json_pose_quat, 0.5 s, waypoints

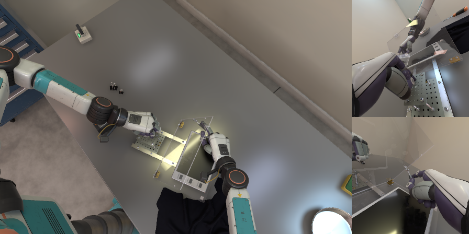R 539 -31 45, -10 57 -82, 70 62 35, 0, tips 33 78 94, 28 114 113, 5 29 74, -8 26 69, -19 29 65. L 409 100 70, 17 -30 -94, -66 67 -33, 0, tips 21 -44 80, 20 -39 115, 6 -36 87, -9 -31 78, -20 -32 71. Camera 362 -181 886, 18 32 -93, 76 -64 -8
{"right": {"position": [0.539, -0.031, 0.045], "rotation": [0.157, -0.351, -0.886, -0.258], "gripper": 0.000, "thumb": [0.033, 0.078, 0.094], "index": [0.028, 0.114, 0.113], "middle": [0.005, 0.029, 0.074], "ring": [-0.008, 0.026, 0.069], "little": [-0.019, 0.029, 0.065]}, "left": {"position": [0.409, 0.100, 0.070], "rotation": [0.022, -0.365, 0.915, -0.172], "gripper": 0.000, "thumb": [0.021, -0.044, 0.080], "index": [0.020, -0.039, 0.115], "middle": [0.006, -0.036, 0.087], "ring": [-0.009, -0.031, 0.078], "little": [-0.020, -0.032, 0.071]}}

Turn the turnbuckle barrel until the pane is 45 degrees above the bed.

{"right": {"position": [0.521, -0.046, 0.049], "rotation": [0.152, -0.349, -0.889, -0.255], "index": [0.029, 0.109, 0.116], "ring": [-0.009, 0.026, 0.069], "little": [-0.019, 0.029, 0.064]}, "left": {"position": [0.409, 0.101, 0.061], "rotation": [0.020, -0.371, 0.912, -0.172], "thumb": [0.021, -0.045, 0.080], "index": [0.018, -0.046, 0.117], "middle": [0.007, -0.037, 0.087], "little": [-0.019, -0.032, 0.072]}}
